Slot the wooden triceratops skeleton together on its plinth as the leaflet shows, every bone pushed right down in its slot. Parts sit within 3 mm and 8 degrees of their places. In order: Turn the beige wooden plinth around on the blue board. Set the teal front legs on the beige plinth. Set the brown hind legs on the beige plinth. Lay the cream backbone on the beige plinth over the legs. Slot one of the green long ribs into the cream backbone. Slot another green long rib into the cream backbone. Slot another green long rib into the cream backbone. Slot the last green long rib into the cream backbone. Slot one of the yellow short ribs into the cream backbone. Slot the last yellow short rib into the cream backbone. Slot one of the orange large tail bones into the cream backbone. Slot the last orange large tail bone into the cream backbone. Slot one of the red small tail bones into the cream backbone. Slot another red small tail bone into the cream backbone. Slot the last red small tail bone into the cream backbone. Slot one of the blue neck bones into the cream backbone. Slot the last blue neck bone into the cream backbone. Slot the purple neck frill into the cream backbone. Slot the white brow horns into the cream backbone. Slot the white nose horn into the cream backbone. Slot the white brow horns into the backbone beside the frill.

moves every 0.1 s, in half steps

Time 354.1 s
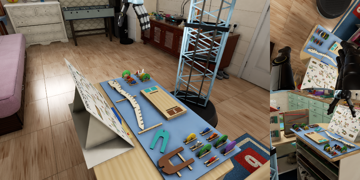C534 R494553506500600500583500445152t500408676i530590678m500590678r470590678e532378531

hold
B505500503
B518500509
B534501517
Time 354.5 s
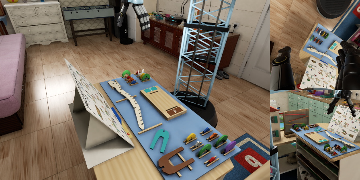C534 R493553501500600500584500446152t500408676i530590678m500590678r470590678e531378529

B548501523
R498502492 B554501526
B553501526
B545501523
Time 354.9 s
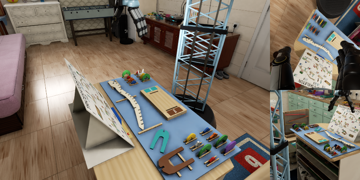C534 R488553473500600500588500452152t500408676i530590678m500590678r470590678e524378505

B531501515
R502500504
hold
hold
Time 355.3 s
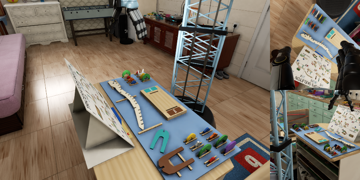C534 R487553467500600501589500454152t500408676i530590678m500590678r470590678e522378495

R500498500
hold
hold
hold
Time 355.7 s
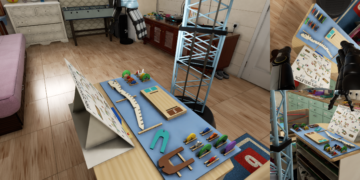C534 R487553466500600500589500454152t500408676i530590678m500590678r470590678e522378495

R500500500
R499510497e500510500
R501524498e500524500
R502538501e500538500
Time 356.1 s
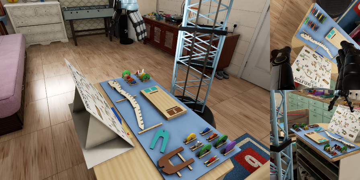C534 R487556466500600500589500454152t500408676i530590678m500590678r470590678e521380495

R502548501e497546498
R500554500e496550495
R500552500e496550495
R500546500e498546499
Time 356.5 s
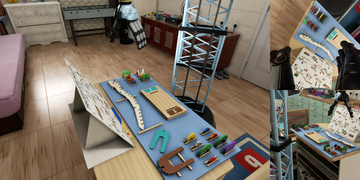C534 R487567466500600500589500454152t500408676i530590678m500590678r470590678e521390495

R500540500e502542501
R502544501e502544501
R500546500e500546500
R500546500e500546500
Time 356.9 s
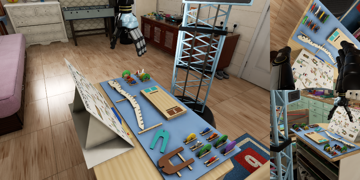C534 R487576466500600500589500454152t500408676i530590678m500590678r470590678e521399495

R500544500e500544500
R502542501e502542501
R500542500e502542501
R500536500e505540503
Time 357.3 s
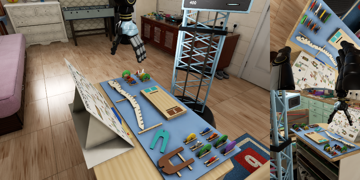C534 R487584466500600500589500454152t500408676i530590678m500590678r470590678e521408495

R500526500e507530504
Re505514503
hold
hold
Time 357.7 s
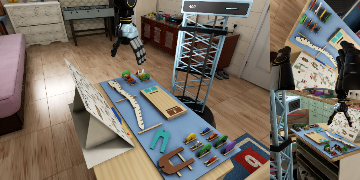C534 R487586466500600500589500454152t500408676i530590678m500590678r470590678e522411495

R500502500
hold
hold
R506502494500494500500t500503500i500496500m500496500r500496500
R516506486500488500500t500507500i500493500m500493500r500493500
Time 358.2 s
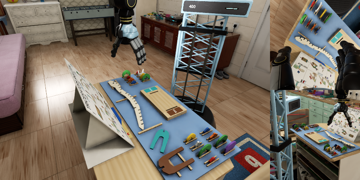C534 R487587465500600500590500456152t500409676i530588678m500588678r470588678e522411495

R531512475500478500500t500510500i500490500m500490500r500491500
R542518465500470500500t500510499i500491499m500491499r500491499
R552524457500464500500t500505502i500498501m500498501r500498501
R561532449500462500500t500497500i500501500m500501500r500501500
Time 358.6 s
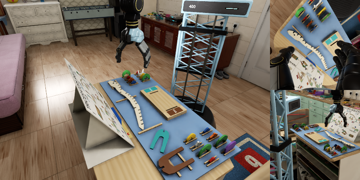C534 R496591458500600500597500476138t500419677i530580679m500580679r470580679e523413490

R569538442500462500500t500499500i500498500m500498500r500498500
R575540436500462500500t500502498i500497499m500497499r500497499
R576542435499464497500t500504499i500497499m500497499r500497499
R576544437499464497500t500507501i500498500m500498500r500498500
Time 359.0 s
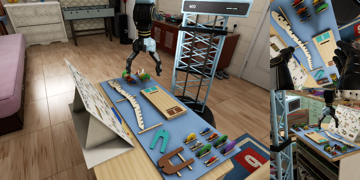C534 R511599445501600501600499502133t500420676i530576678m500576678r470577678e526418476

R574546438500464500500t500516503i500492502m500492502r500492502
R574550438500464500500t500501500i500501500m500501500r500501500
R570552440500462500500r500502500
R563554448498462499500t500493498i500504499m500504499
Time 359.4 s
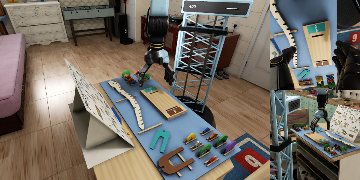C534 R525609433501600501596499528129t500424677i530576678m500576678r470576679e532426460

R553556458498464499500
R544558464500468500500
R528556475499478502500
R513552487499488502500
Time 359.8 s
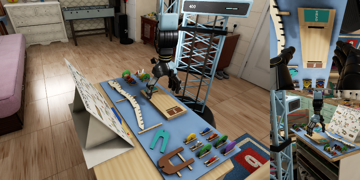C534 R532621426501600501589499546131t500422676i530576678m500576678r470576679e537437447

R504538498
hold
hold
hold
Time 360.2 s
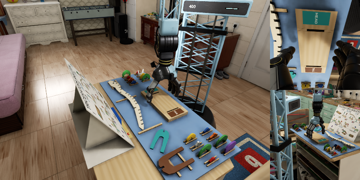C534 R532624426501600501588499547131t500422676i530576678m500576678r470576679e537441444

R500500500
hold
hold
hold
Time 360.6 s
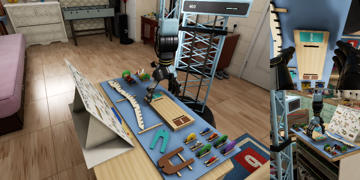C534 R532624426501600501588499547131t500422676i530576678m500576678r470576679e538441444

R502500497
R505494484
R509490468
R514486445
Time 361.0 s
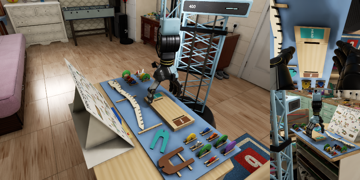C534 R534623422501600501588499547131t500422676i530576678m500576678r470576679e538440443

R517488433
R519492434e512504489
R515498448e510508488
R509508468e506514487
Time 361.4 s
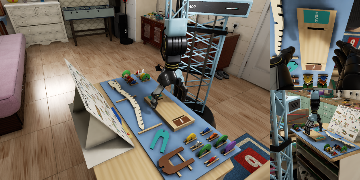C534 R537622410500600501588499547131t500422676i530576678m500576678r470576679e540441441

R504518486e503518488
R500516496e501516491
R500508500e500506496
R500500500498500499500e501500498
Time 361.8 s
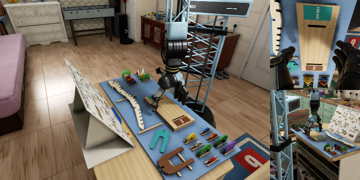C534 R537624409501600501588499547131t500422676i530576678m500576678r470576679e541444440

hold
R500500500
hold
hold
R502512501
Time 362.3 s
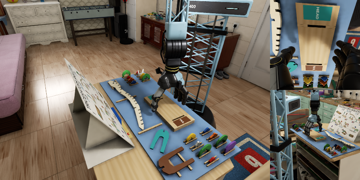C534 R537624409501600501588499547131t500422676i530576678m500576678r470576679e541444440

R504526505499502502500
R504532505
R503526502
R500520500
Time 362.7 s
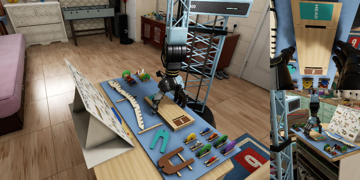C534 R538630410500600500589499546131t500422676i530576678m500576678r470576679e542448436

R498518499
R500512500
hold
hold
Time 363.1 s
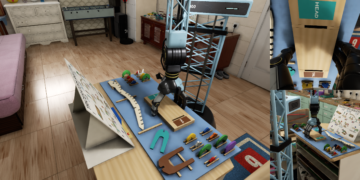C534 R538632410500600500589500546131t500422676i530576678m500576678r470576679e542450435

Rt500503500i500499500m500499500
Rt500506500i500495500m500495500r500497500
hold
Ri500495500m500495500r500497500
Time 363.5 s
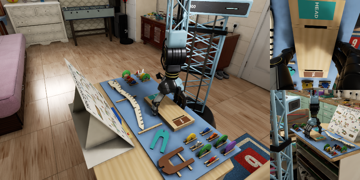C534 R538632410500600500589500546122t500426676i530572678m500572678r470574679e542450435

Ri500495500m500495500r500496500
Rt500496500i500495500m500495500
Rt500496500i500495500m500495500r500496500
Ri500495500m500495500r500496500
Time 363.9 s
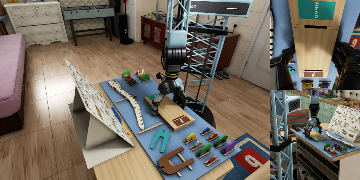C534 R538632410500600500589500546121t500423676i530567678m500567678r470569678e542450435

Ri500500501m500501500
Ri500501500m500501500r500496500
Rr500496500
Rt500504500m500499500r500501500
Rt500514501i500495500m500494500r500496500
Rt500525501i500489501m500488501r500490501
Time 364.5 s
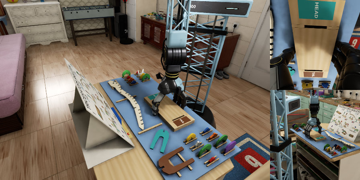C534 R538632410500600500589500546116t500428676i530567678m500567678r470568678e542450435

Rt500530500i500485501m500484501r500485501
Ri500485501m500484501r500485501
Rt500529500i500483501m500482501r500483501
R502494508
R501488517
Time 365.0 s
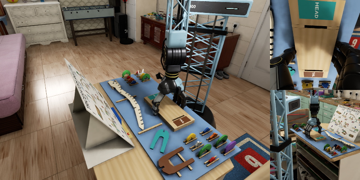C534 R538632410500600500589500546114t500429676i530566678m500566678r470567678e542450435

R501488527
R503490535
R504492541
R503492540
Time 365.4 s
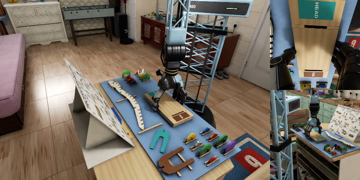C534 R538630416500600500589500546114t500429676i530566678m500566678r470566678e543447436

R504492538
R504494541
R504496538
R505496537
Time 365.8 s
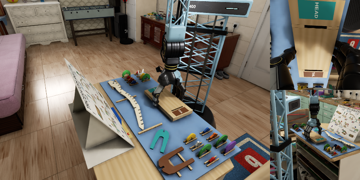C534 R539630424500600500589500546114t500429676i530566678m500566678r470566679e544445436

R502496523502510501500
R501496510502520501500
R500498500502534501500
R500498500500544500500
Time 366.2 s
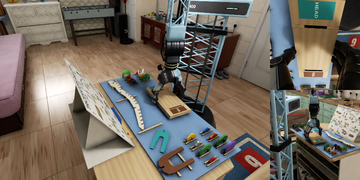C534 R539630427500600501594500534114t500429676i530566678m500566678r470566679e546445436

R500498500500558500500
R500496500500568500500
R500496500500580500500
R500496500500588500500
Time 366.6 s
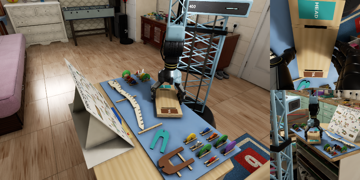C534 R539630427500600500599500488114t500429676i530566678m500566678r470566679e546445436

R499498502500594500500
R500498500500596500500
R500498500500598500500
R502496501501598498500
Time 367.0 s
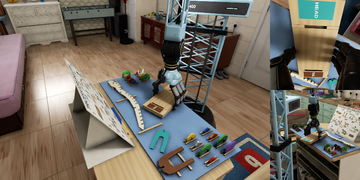C534 R539630427500600500569500428114t500429676i530566678m500566678r470566679e546445435

R501496503501596498500
R499496502500596500500
R500498500500596500500
R501498498500596500500
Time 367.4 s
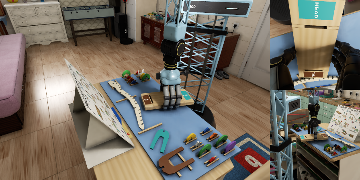C534 R539630427500600500507500400114t500429676i530566678m500566678r470566679e545445436

R500496500500596500500
R500496500500592500500
R502496501500586500500
R500498500500580500500
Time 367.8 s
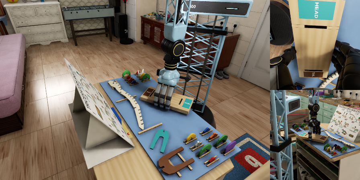C534 R539630427500600500445500417114t500429676i530566678m500566678r470566679e545445436

R500498500500568500500
R499496502500556500500
R499496502500542500500
R500498500500530500500
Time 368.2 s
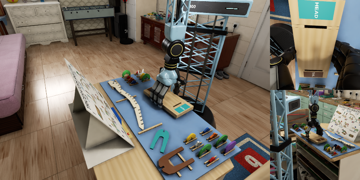C534 R539629427500600500415500447114t500429676i530566678m500566678r470566679e545445436

R500504500500514500500
R500510500500504500500
R500512500
R500510500500502500500t500523501i500488501m500487501r500488501
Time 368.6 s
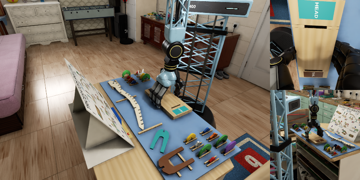C534 R539632427500600500412500453114t500429676i530566678m500566678r470566679e544447435

Rt500508501i500496501m500496501r500496501
R500502500t500499500i500501500m500501500r500501500
hold
Rt500499500i500501500m500501500r500501500
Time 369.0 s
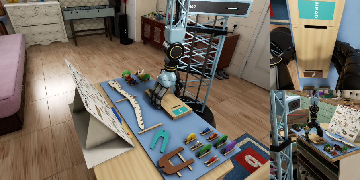C534 R539632427500600500411500454118t500427676i530568678m500568678r470568678e544448435

Ri500501500
Rt500498500i500503500m500503500r500503500
Rt500494500i500507500m500507500r500508500
Rt500494500r500510500
Rt500497500r500509499
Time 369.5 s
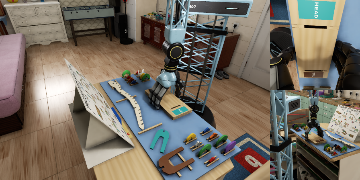C534 R539632427500600500411500454130t500421676i530574678m500574678r470576679e544448435

Rr500506499
Rt500501500i500501500r500499500
R500498500r500497500
R502488501r500496500
R502476501
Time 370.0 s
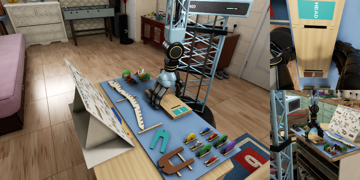C534 R539632427500600500411500454130t500422676i530575678m500575678r470576678e544447435

R500466500
R500462500
R500452500
R499444502e550448499
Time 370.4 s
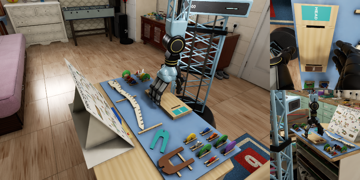C534 R539624427500600500411500454130t500422676i530575678m500575678r470575678e549440437

R500444500e553452499
R500456500e546462499
R500476500e530480498
Re516492498
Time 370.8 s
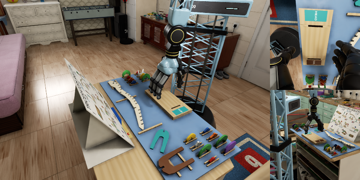C534 R539615427500600500411500454130t500422676i530575678m500575678r470575678e557431437

R500500500
hold
hold
Ri500503499m500501500r500503500
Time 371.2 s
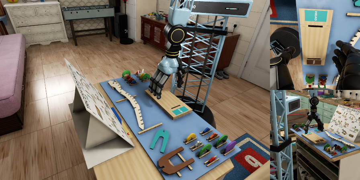C534 R539615427500600500411500454130t500422676i530575678m500575678r470575678e557432437

Rt500496501i500512498m500505501r500515497
Rt500490501i500531491m500510501r500533490
Rt500490501i500541484m500513500r500536486
Rt500490499i500531485m500510499r500533482
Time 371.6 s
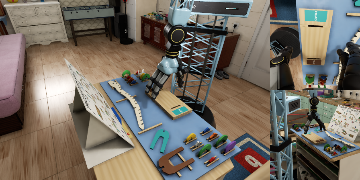C534 R539615427500600500411500454152t500412677i530612667m500588679r470610668e557432437

Rt500494499i500516489
Ri500506494r500511492
Ri500505495
hold
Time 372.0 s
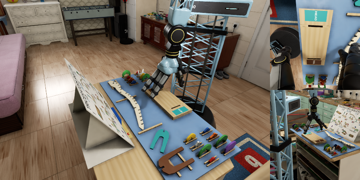C534 R539615427500600500411500454152t500407676i530617664m500591678r470625656e557432437

R499498497498504499500t500504500i500508493m500496500
R497496493497512498500t500508500m500493500
R493496488493520496500t500510500m500490500
R494496484491528492500t500510500m500490500
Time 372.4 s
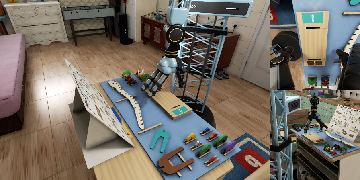C534 R539614425502600497407500463142t500416676i530621660m500581678r470625657e554431439

R493498481489534491500t500510500m500490500
R491498480490538489500t500508500m500490500
R493498478492538490500t500507500m500489500
R492498476492538487500t500506500m500489500
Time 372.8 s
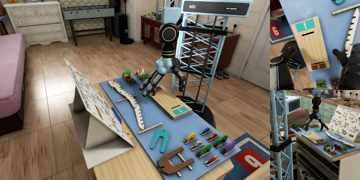C534 R537614421507599490401505488119t500426677i530621660m500568678r470625657e544431445

R493498474492538487500t500506499m500488500
R487498475494538487500t500507499m500489500
R488498471494536487500t500508499m500489500
R490498467495536485500t500508500m500489500
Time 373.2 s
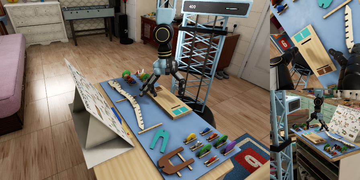C534 R536614415512598484402514513098t500434676i530621660m500555678r470625657e540433448

R488498466497538486500t500509500m500495500
R487498465500536486500t500509500m500496500
R489500462500536486500t500510500m500498500
R489500462501536484500t500509500
